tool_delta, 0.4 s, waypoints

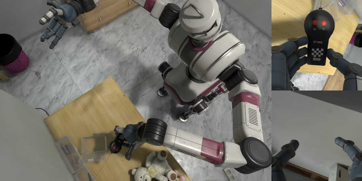R -341 527 467, -51 -21 -83, -40 92 1, 72, tips 0 -45 145, 23 102 129, 0 44 147, -23 103 129. L -60 794 118, -51 86 7, -76 -49 43, 33, tips 0 26 145, 23 -24 147, 0 -24 147, -23 -24 147. Camera 973, 0 92 39, 100 0 0

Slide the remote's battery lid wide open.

R450479499488500523501t500499500i500500500m500500500r500500500 L496568488442509495485t500468485i500518494m500518494r500518494
